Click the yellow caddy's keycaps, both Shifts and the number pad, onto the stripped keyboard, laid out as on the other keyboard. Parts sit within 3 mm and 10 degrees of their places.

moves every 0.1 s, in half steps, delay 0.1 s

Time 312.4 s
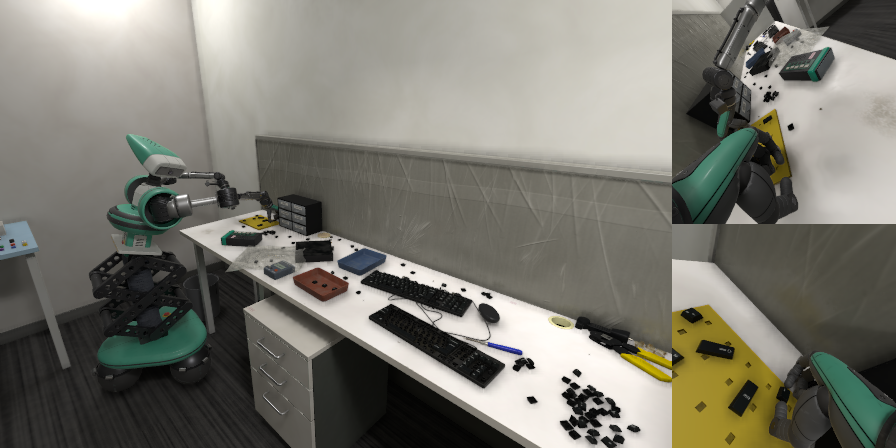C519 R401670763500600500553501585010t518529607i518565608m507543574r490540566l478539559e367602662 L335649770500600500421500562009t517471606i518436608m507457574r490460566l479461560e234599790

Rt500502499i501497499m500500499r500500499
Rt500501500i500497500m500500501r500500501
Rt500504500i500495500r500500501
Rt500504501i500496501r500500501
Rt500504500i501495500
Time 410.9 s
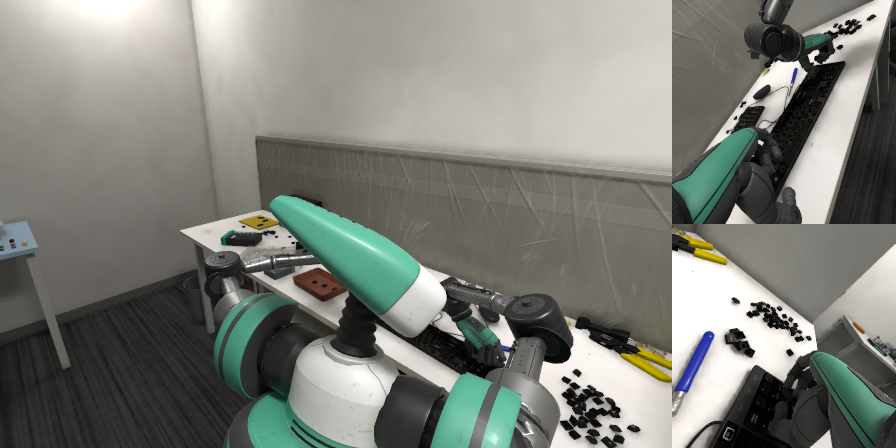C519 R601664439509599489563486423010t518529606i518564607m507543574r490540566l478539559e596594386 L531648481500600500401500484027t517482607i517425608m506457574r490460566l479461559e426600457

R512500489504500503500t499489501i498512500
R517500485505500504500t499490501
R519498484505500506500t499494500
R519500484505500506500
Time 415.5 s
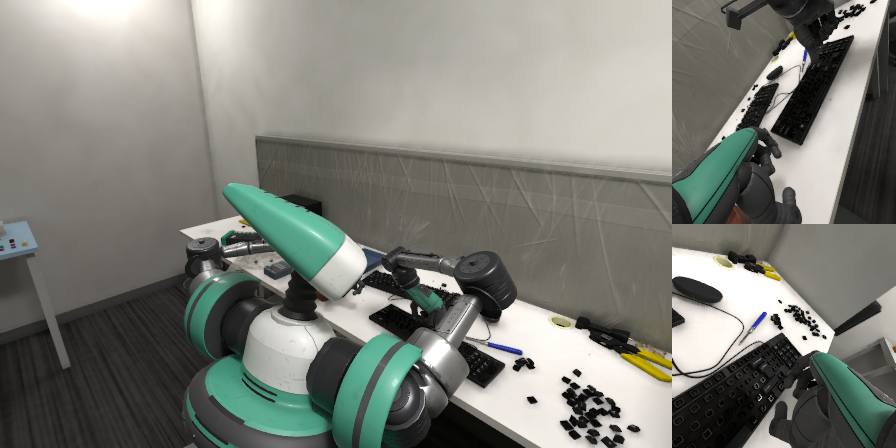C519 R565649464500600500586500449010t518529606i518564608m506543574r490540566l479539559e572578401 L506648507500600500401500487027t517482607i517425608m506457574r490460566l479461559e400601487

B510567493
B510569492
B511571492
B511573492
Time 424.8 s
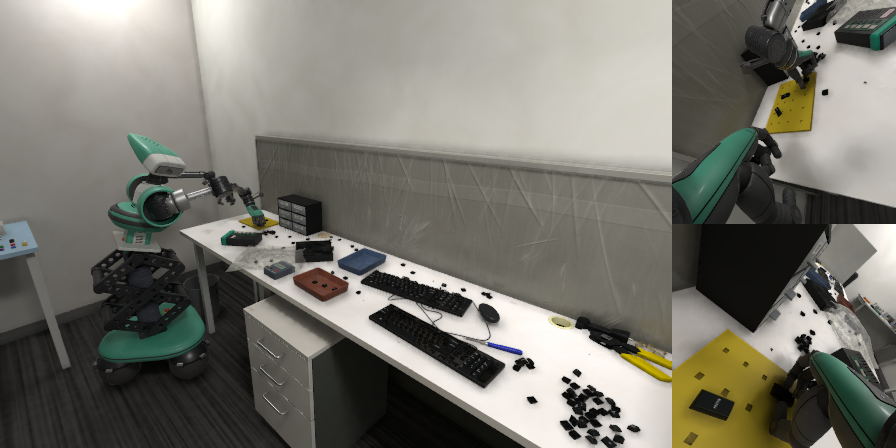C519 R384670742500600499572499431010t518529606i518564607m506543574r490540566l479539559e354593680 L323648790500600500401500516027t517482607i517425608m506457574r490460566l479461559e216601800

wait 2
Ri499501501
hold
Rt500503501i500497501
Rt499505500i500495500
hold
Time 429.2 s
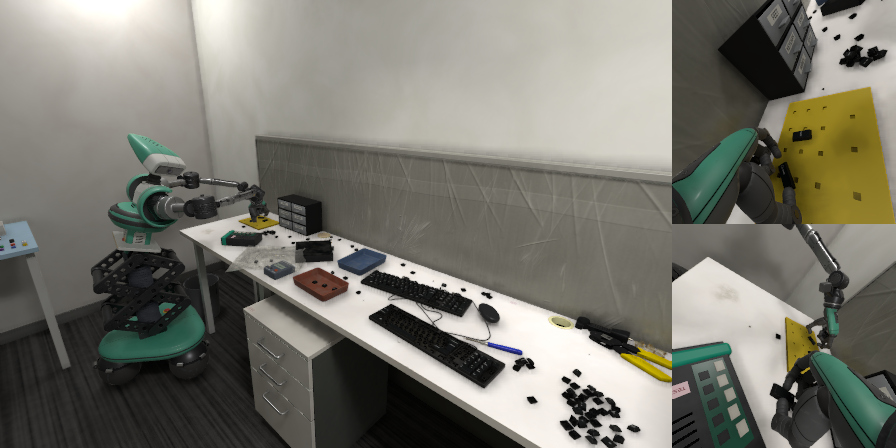C519 R386648700500600500460500592004t518533606i519559608m507544564r490541557l478541552e360597605 L378664778500600500401500511027t516482607i517425608m506457574r490460566l479461559e271605789

L503514514
L502520513502500499500
L500520504
L498514501
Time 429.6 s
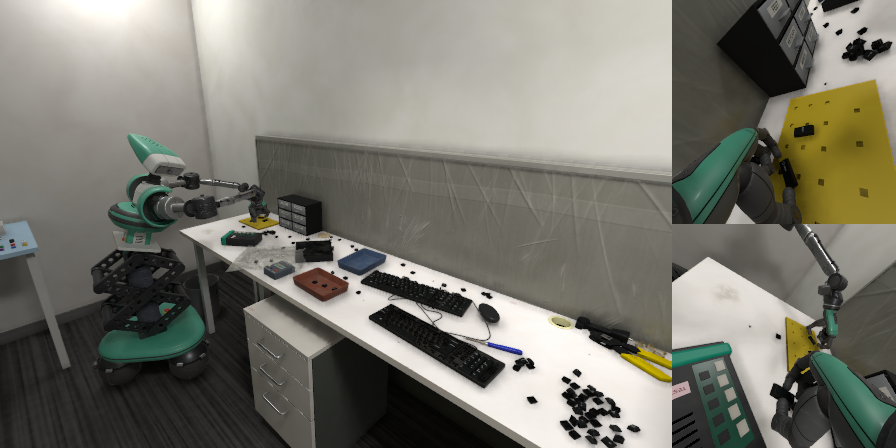C519 R386648700500600500460500592004t518533606i519559608m507544564r490541557l478541552e360597605 L379667781500600501401500511027t516482607i517425608m506457574r490460566l479461559e272607789

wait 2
L500500500i499499500
Lt500497500i500503500
R500500500 Lt500495500i500505500
hold
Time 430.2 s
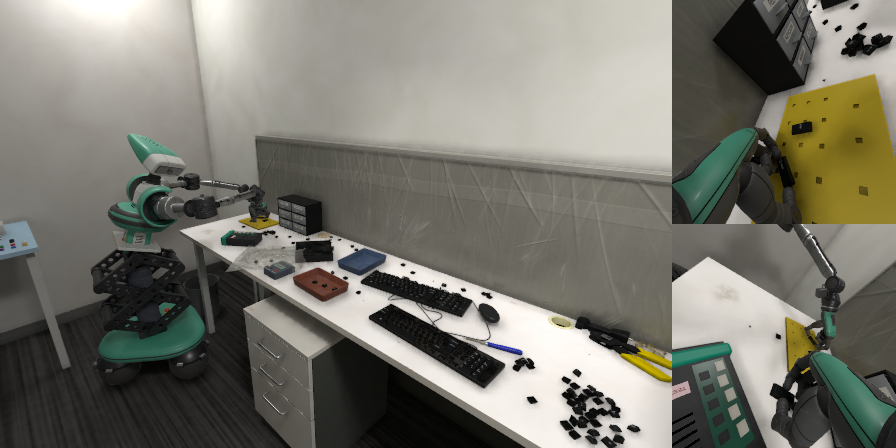C519 R386648700500600500460500592004t518533606i519559608m507544564r490541557l478541552e360597605 L379669781501600501401500512026t516482607i516425607m506457574r490460566l479461559e272608789

Li501505500
Lt500500499i500501499
Lt500498499i500503499m500500497r500500497l500500498
hold
Lt501496499i501504499m500500497r500500497l501500497
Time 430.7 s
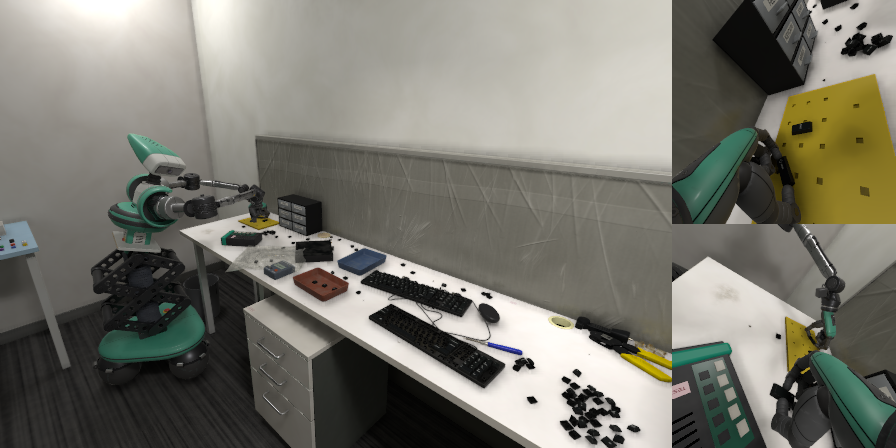C519 R386648700500600500460500592004t518533606i519559608m507544564r490541557l478541552e360597605 L379669781500600501401500512022t516479606i517429607m506457573r490460564l479461558e272608789

Lm500500497r500500497
Lt500496499m500500497r500500497l501499498
Li500505499m500500497r500500497l500500498
L500496500m500500497r500499497l500500498
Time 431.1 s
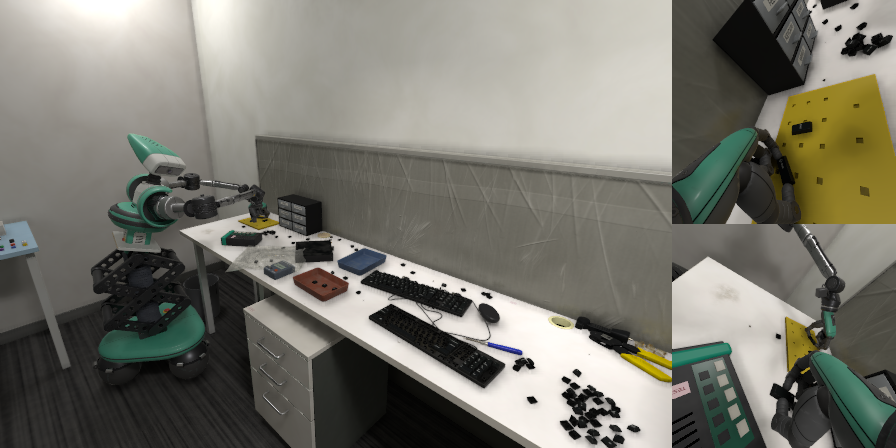C519 R386648700500600500460500592004t518533606i519559608m507544564r490541557l478541552e360597605 L379669781500600501401500512021t517478606i517429607m506457569r490460561l479460555e272608789

L500484500
L497470499500498500500m500500497l500499498
L490460498500488500500
L479458498500474500500m500499498r499499499e479456511
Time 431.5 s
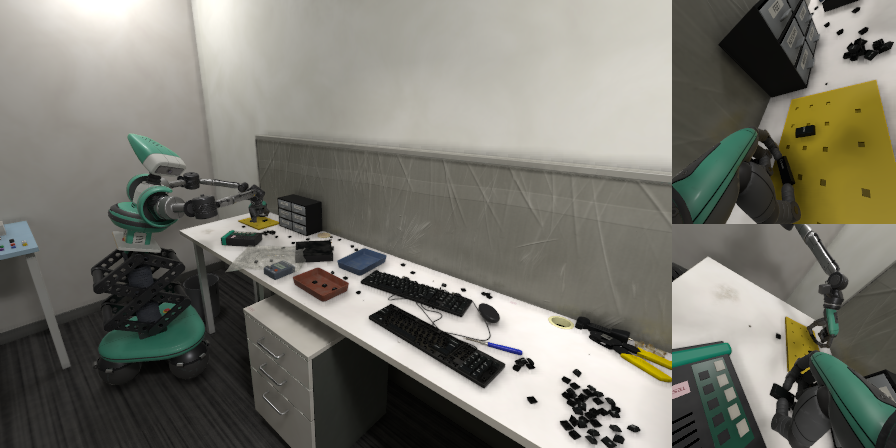C519 R386648700500600500460500592004t518533606i519559608m507544564r490541557l478541552e360597605 L378665781500600501401500510021t517478606i517429608m506456565r490459558l479460553e271607789

L462462497500452500500
L448468495498434501500
L441474494498422501500
L439474495498416501500
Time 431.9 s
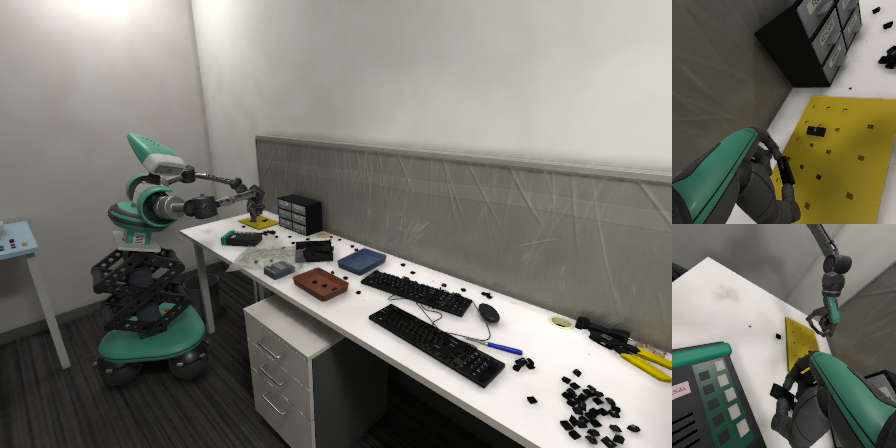C519 R386648700500600500460500592004t518533606i519559608m507544564r490541557l478541552e360597605 L370657780500600501404501472021t517478606i517429608m506456564r490458558l478459553e265596792

L438476493499414503500e493462495
L436478494499414503500e503464489
L436478494499414503500e513474486
L436484494499414503500e519480484
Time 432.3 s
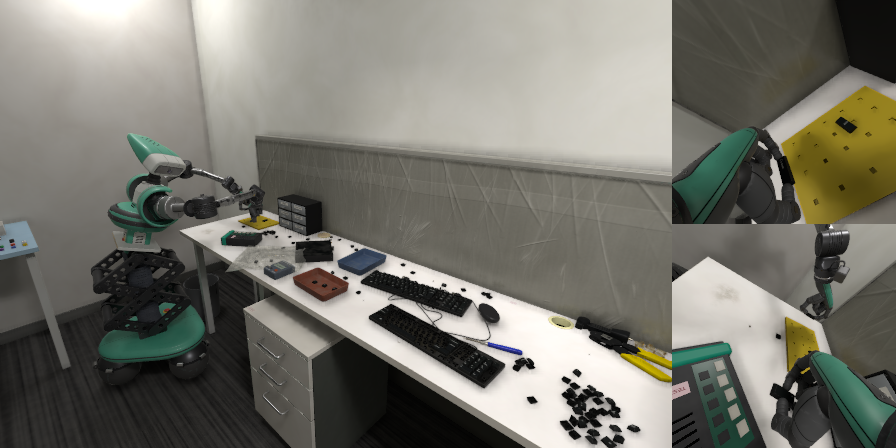C519 R386648700500600500460500592004t518533606i519559608m507544564r490541557l478541552e360597605 L359653779501600500432501427021t517478606i517429608m506456564r490458558l478459553e262589791

L438486493499416503500e522482482
L438486493501416502500
L436494493500414504500
L438492493500416504500e520486483
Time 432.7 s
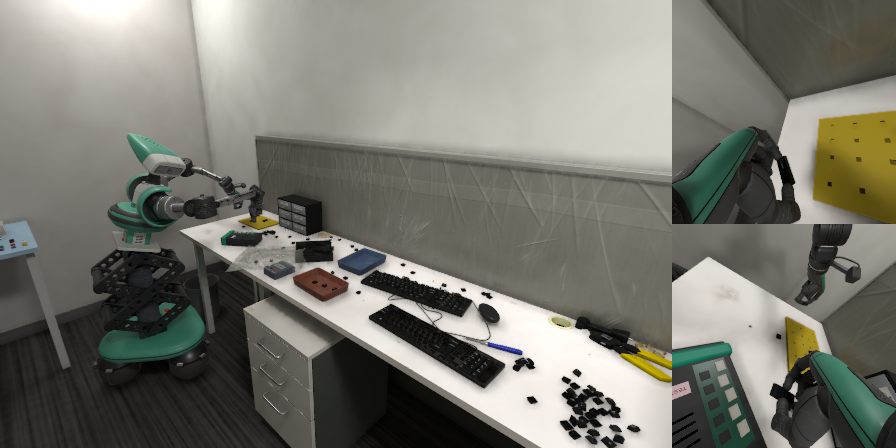C519 R386648700500600500460500592004t518533606i519559608m507544564r490541557l478541552e360597605 L344649778502600500494500400021t517478606i517429608m506456564r490458558l478459553e265585789

L449494492499430503500e516468478
Re500494500 L463494494499450503500e510466479
L478496496499472503500e507482487
Le503496496
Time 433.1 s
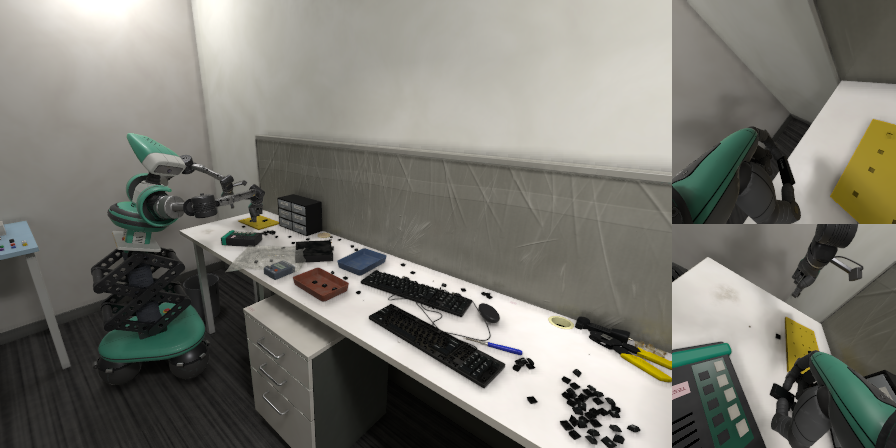C519 R386648700500600500460500592004t518533606i519559608m507544564r490541557l478541552e360596605 L334648777501600501538500407021t517478606i517429608m506456564r490458558l478459553e268580785

hold
hold
hold
hold
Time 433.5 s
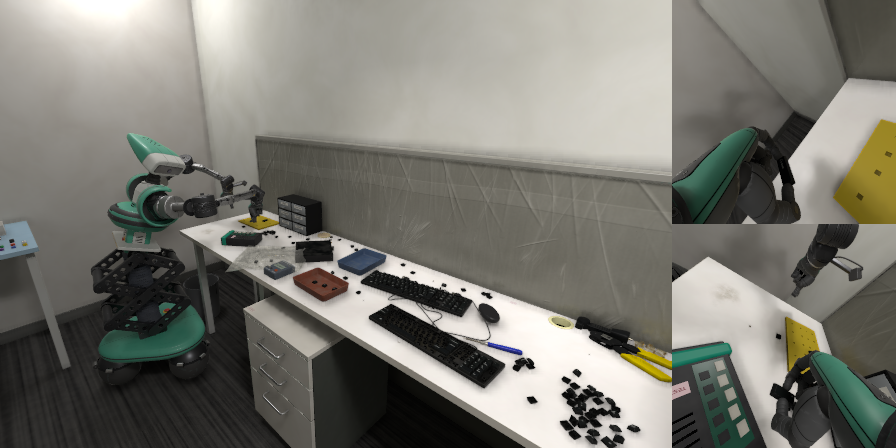C519 R386648700500600500460500592004t518533606i519559608m507544564r490541557l478541552e360596605 L334648777500600500540500408021t517478606i517429608m506456564r490458558l478459553e268580785

hold
L502500499
hold
hold
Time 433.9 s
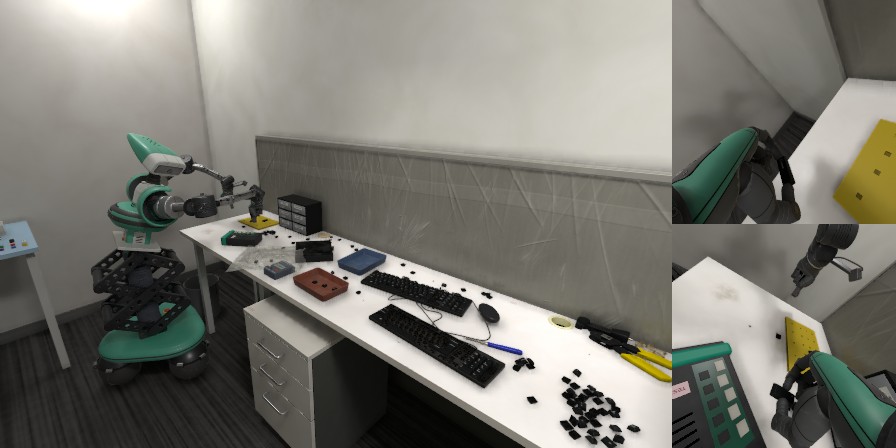C519 R386648700500600500460500592004t518533606i519559608m507544564r490541557l478541552e360596605 L334648777500600500540500408021t517478606i517429608m506456564r490458558l478459553e268580784

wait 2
B500497500
B499492501
B498487502
B497482502
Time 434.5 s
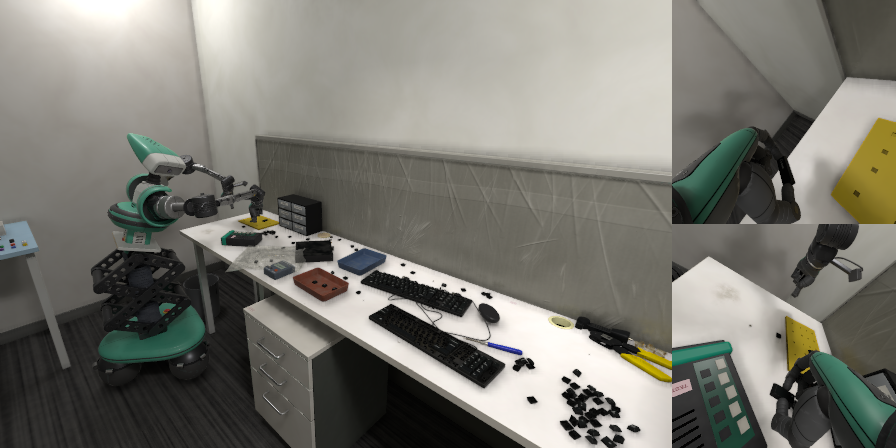C519 R387648699500600500460500592004t518533606i519559608m507544564r490541557l478541552e360596604 L335649775500600500540500408021t517478606i517429608m506456564r490458558l478459553e269580783

B497477503
B496473503
B496469504
B495465504
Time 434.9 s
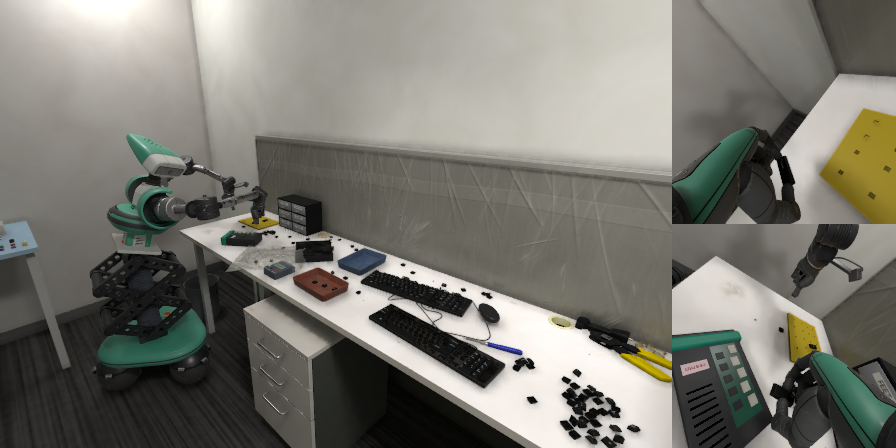C519 R391648691500600500459500591004t518533606i519559608m507544564r490541557l478541552e365596597 L339648767500600500540500409021t517478606i517429608m506456564r490458558l478459553e273580775

Rt500502500i500495498r500501500 B495461505
B494457505
B494453506
B493450506
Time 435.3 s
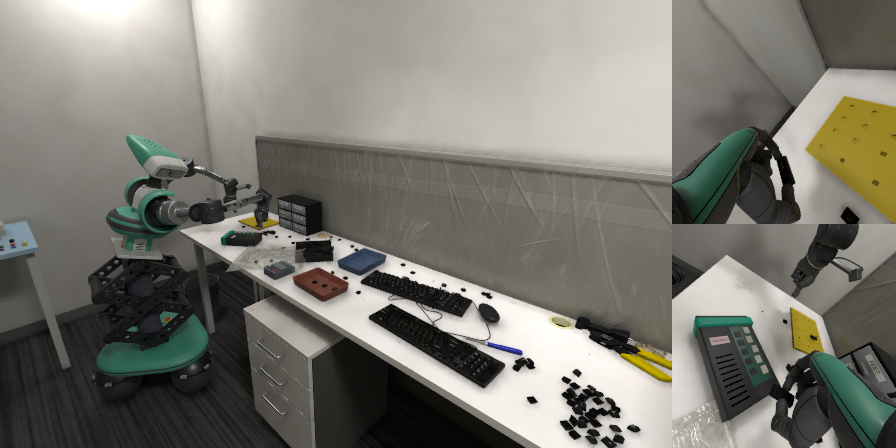C519 R399648678500600500458500591004t518532607i518558608m507544564r490542558l478541552e374596584 L346648753500600500542500409021t517478606i517429608m506456564r490458558l478459553e279580761

B493447506
Rt501504498i501497498 B493444507
B493442507
B492440507
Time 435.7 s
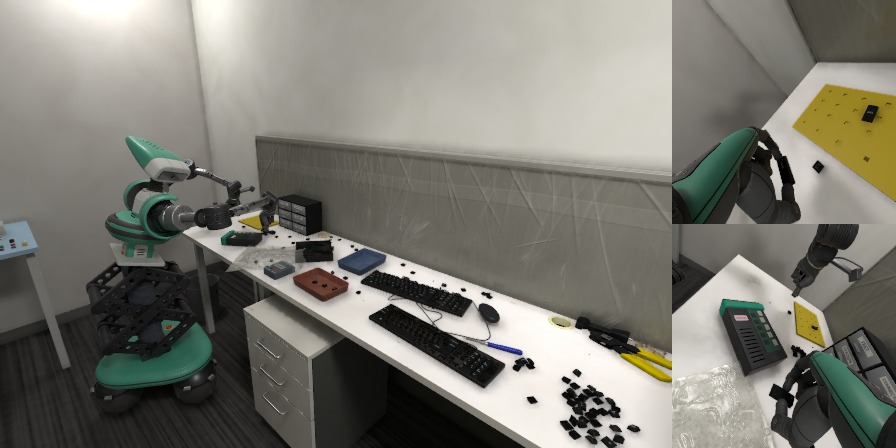C519 R409648663500600500457500590004t518532607i518558607m507544564r490542558l478541552e386596567 L354648737500600500543500410021t517478606i517429608m506456564r490458558l478459553e288580742

B492438507
B491436508
B491435508
B491434508
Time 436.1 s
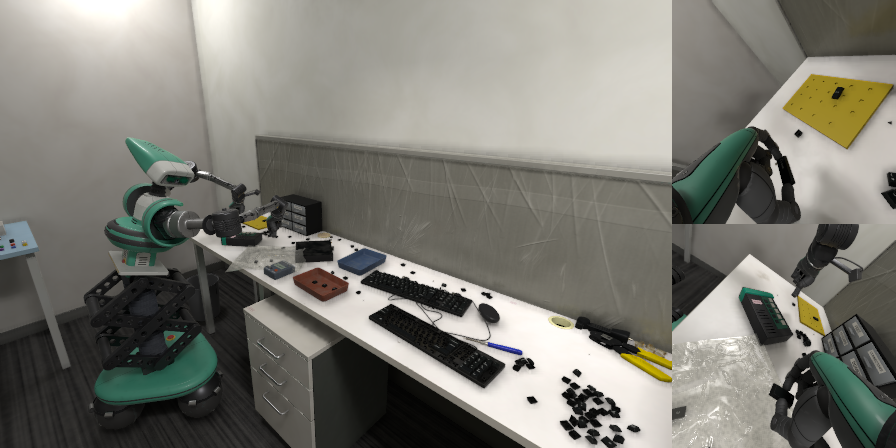C519 R423648641500600500454500589004t519533607i519558607m507544564r490542558l478541552e401596547 L366648714500600500545500411021t517478606i517429608m506456564r490458558l478459553e299580720

B492433508
B492433508
L500500500 B491434508
B491435508
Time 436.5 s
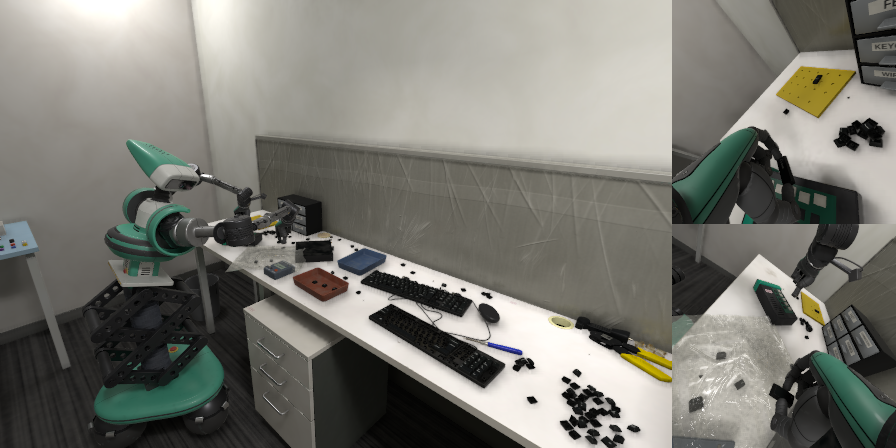C519 R436648623500600500453500588004t519533607i519558607m507544564r490542558l478541552e418596526 L378648695500600500547500412021t517478606i517429608m506456564r490458558l478459553e312580697

B491435508
B492436508
B492438508
B492440507
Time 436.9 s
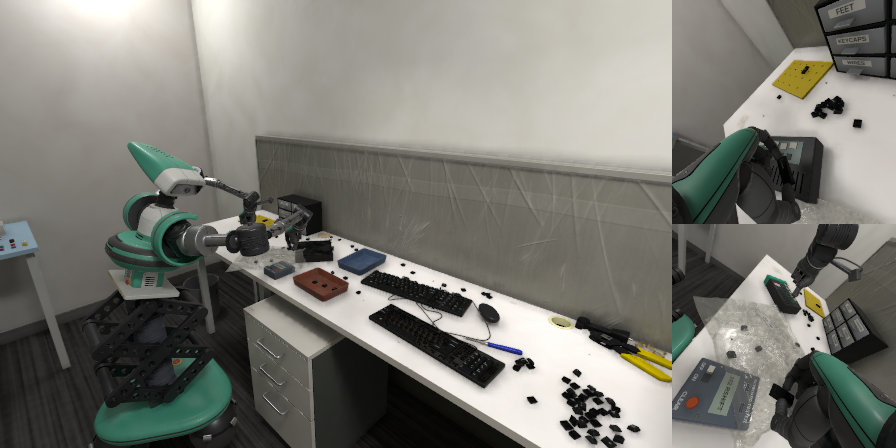C519 R450648603500600500450500587004t519533607i519558607m507544564r490542558l478541552e434596506 L390648673500600500549500413021t517478606i517429608m506456564r490458558l478459553e324580674

B492442507
B493445507
B493448506
B493451506
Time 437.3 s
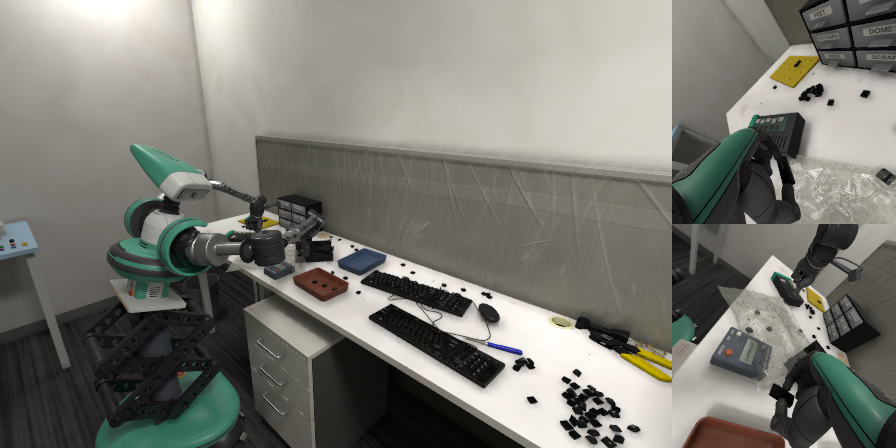C519 R465648583500600500448500586004t519533607i519558607m507544564r490542558l478541552e450596488 L403648653500600501551500414021t517478606i517429608m506456564r490458558l478459553e336580654

B494454506
B495458505
B495462504
B495466504
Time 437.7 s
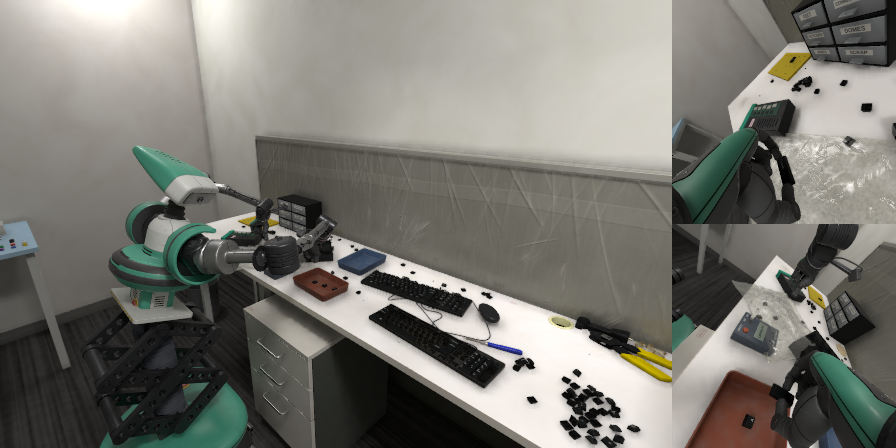C519 R475648572500600500447500585004t519533607i519558607m507544564r490542558l478541552e462596474 L412648640500600501553500415021t517478606i517429608m506456564r490458558l478459553e346580638

B496470504
B497474503
B497479502
B497483502
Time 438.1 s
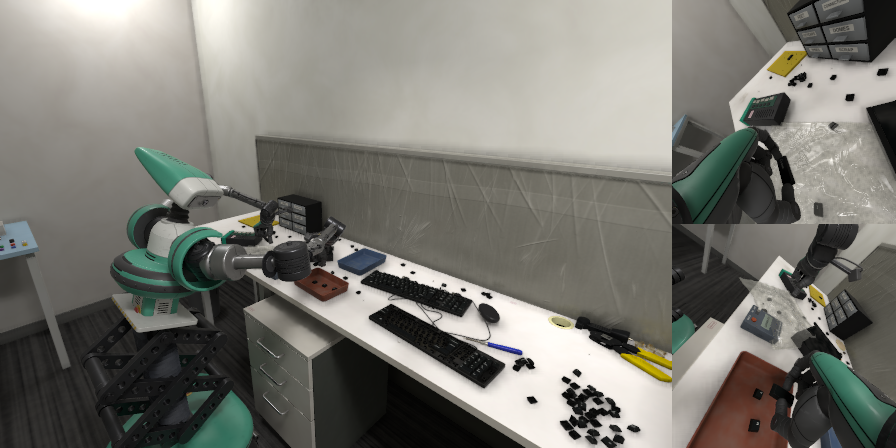C519 R483648562500600500446500584004t519533607i519558607m507544564r490542558l478541552e471596465 L419648629500600500554500416021t517478606i517429608m506456564r490458558l478459553e353580628

B498488502
Lt500498500i501505498r500499499 B499493501
hold
B500497500
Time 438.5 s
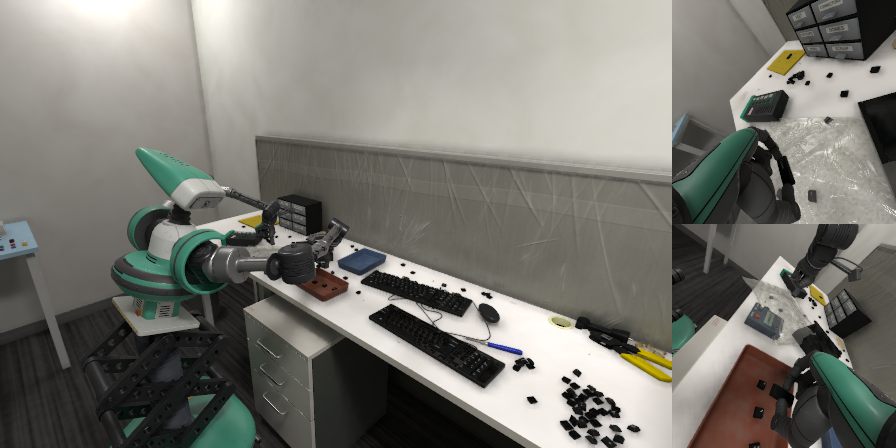C519 R485648558500600500446500584004t519533607i519558607m507544564r490542558l478541552e474596461 L421648626500600501554501416021t517478607i517429607m506456564r490458557l478459552e355580623

B499493501
Rt500504497i500497499 B498488502
B498483502
B498478503
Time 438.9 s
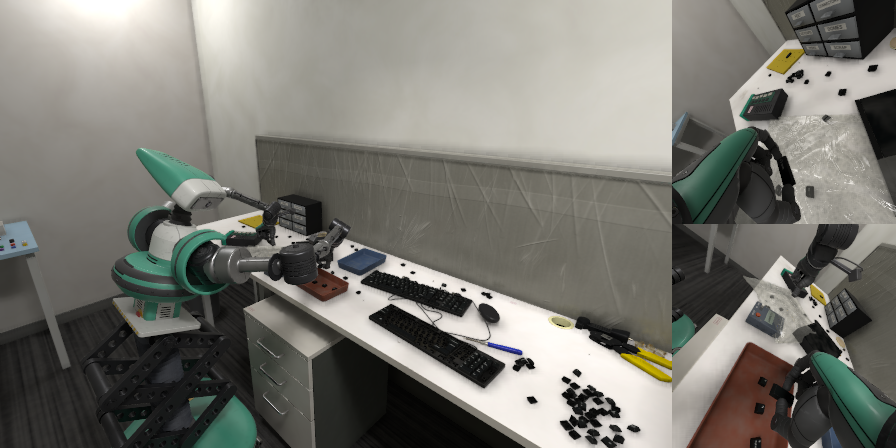C519 R486648557500600500446500584004t519533607i519559607m507544564r490542558l478541552e476596460 L422649625500600500554500416021t517479607i517429607m506456564r490458557l478459552e357580621

B497473503
B496470504
B495466504
B495462505
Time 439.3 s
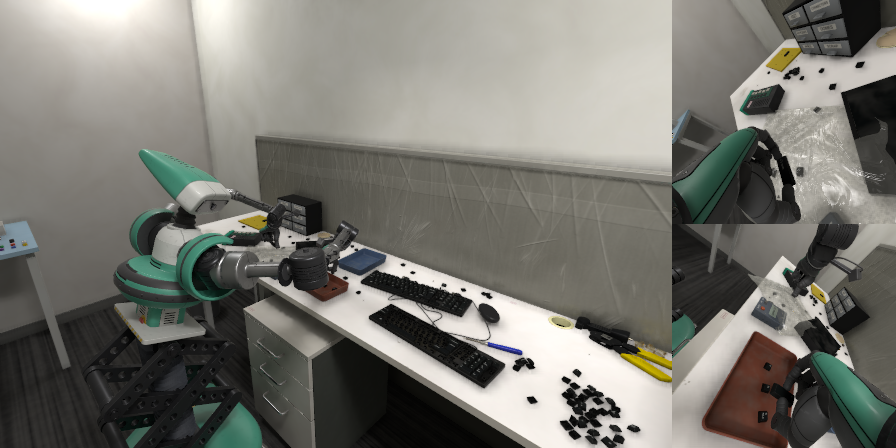C519 R493648550500600500445500584003t519534606i518559608m507544564r490542558l478541552e483596452 L428649617500600500555500416021t517479607i517429607m506456564r490458557l478459552e362580613

B494457505
Rt500502499 B494454506
B494451506
B494448506
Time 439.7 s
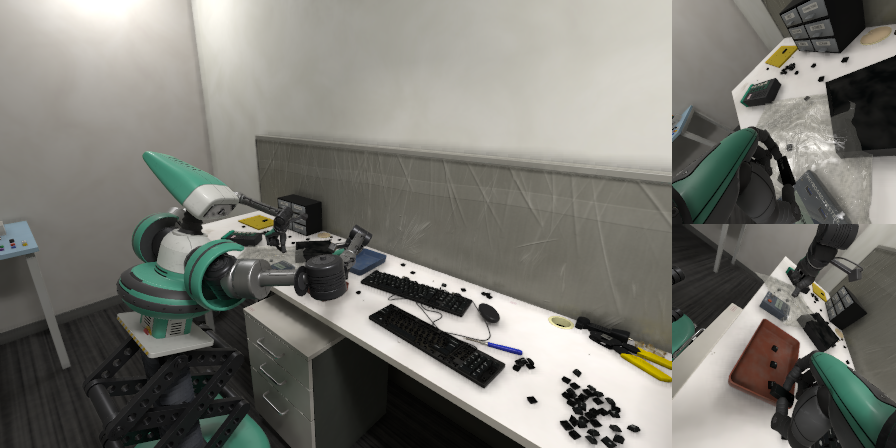C519 R505648536500600500443500583003t519534606i518559608m507544564r490542558l478541552e495596440 L439648602500600500556500417021t517479607i517429607m506456564r490458557l478459552e372580599

B493445507
B492442508
B492440508
B492438507
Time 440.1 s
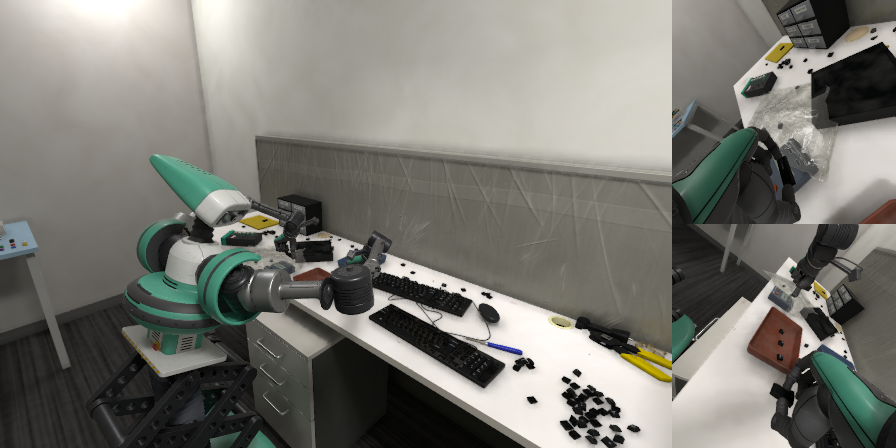C519 R519648521500600500442500581003t519534606i518559608m507544564r490542558l478541552e511596425 L451649585500600500558500419021t517479607i517429607m506456564r490458557l478459552e384580581

B492437507
B492435508
B492434508
B491434508
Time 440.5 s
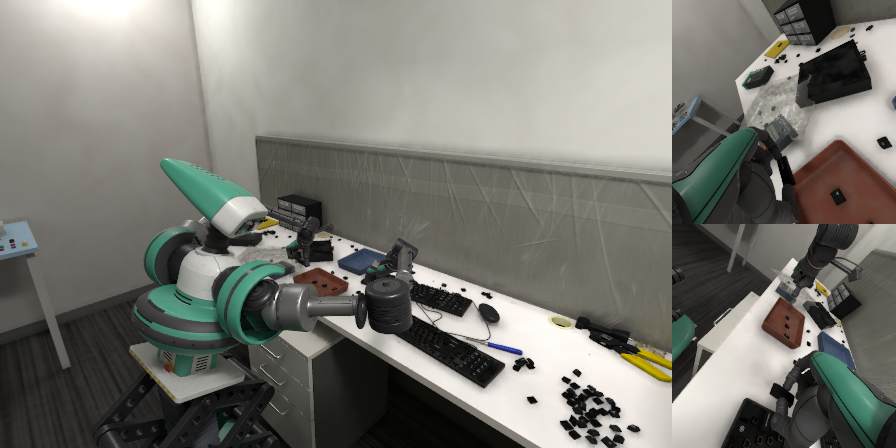C519 R535648504500600500440500580003t519534606i518559608m507544564r490542558l478541552e529596408 L467648566500600500560500420021t517479607i517429607m506456564r490458557l478459552e399580561

B491434508
B491433509
Rt499502500i501496498 B492433509
B492435508
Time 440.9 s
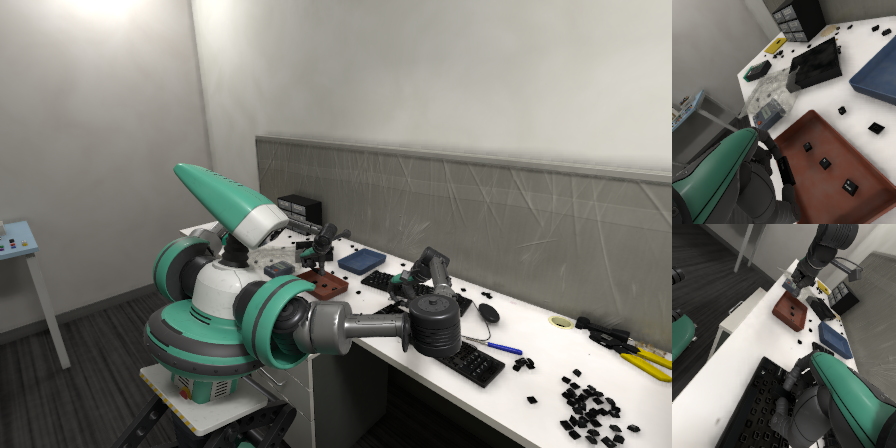C519 R553648486500600500438500578003t519534606i518559608m507544564r490542558l478541552e549596390 L483648547500600500562500421021t517479607i517429607m506456564r490458557l478459552e415580540

B492436507
B492437508
B492439508
B492441507
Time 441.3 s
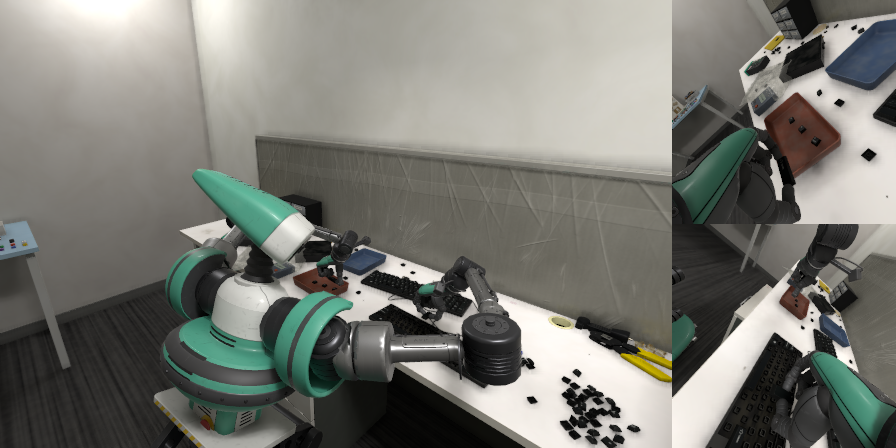C519 R570648469500600500436500577004t517533607i519559608m507544564r490542558l478541552e569596373 L499648528500600500564500423021t517479607i517429607m506456564r490458557l478459552e432580520

B493444507
Lt500496499l500499500 B493446507
B494449506
B494452506
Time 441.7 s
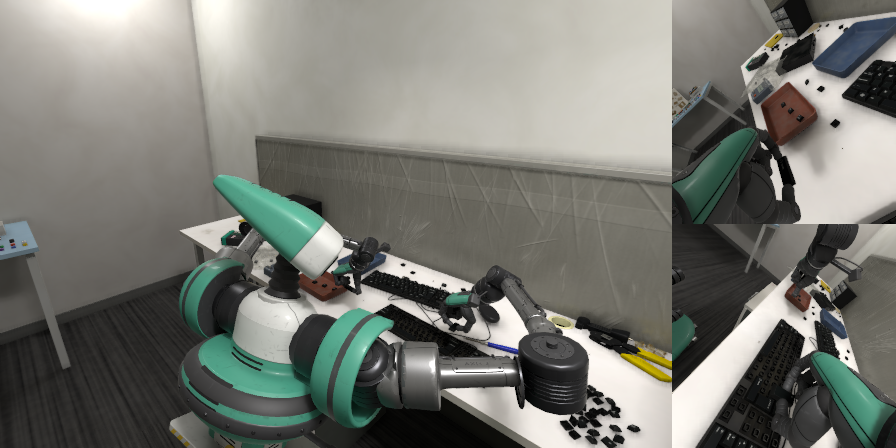C519 R584648457500600500435500576004t517533607i519559608m507544564r490542558l478541552e587596359 L512648515500600500565500424021t517479607i517429607m506456564r490458557l478459552e447580503

B494456506
B494459505
B495463504
B496467504
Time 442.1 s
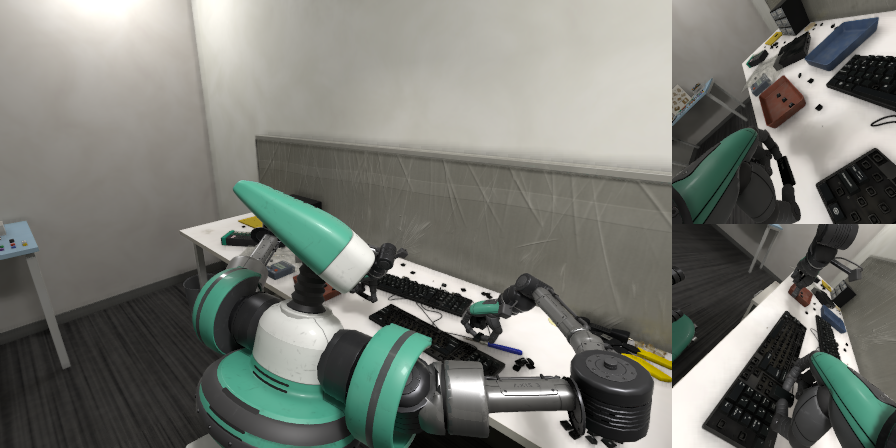C519 R597648445500600500434500575004t517533607i519559608m507544564r490542558l478541552e601596347 L523648502500600500566500425021t517479607i517429607m506456564r490458557l478458552e459580489

B497472504
B497476503
B497481502
B498485502
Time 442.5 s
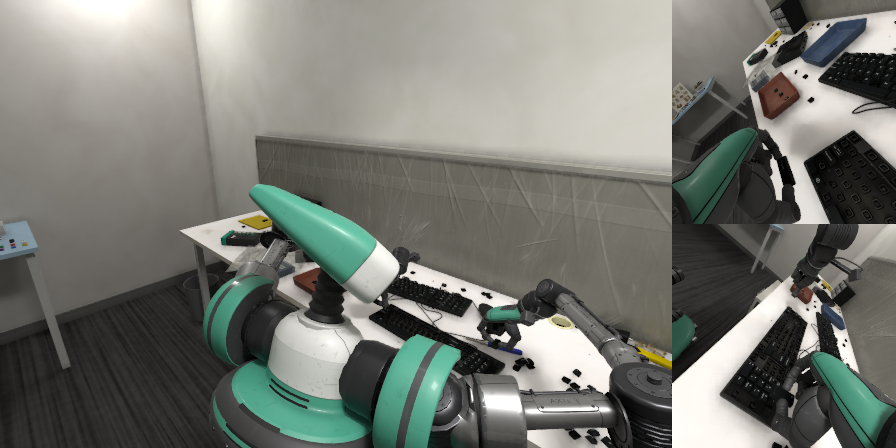C519 R605648438500600500433500574004t517533607i519559608m507544564r490542558l478541552e611596340 L531648494500600500567500426021t517479607i517429607m506456564r490458557l478458552e467580480

B499490501
B499494501
hold
Rt500504498
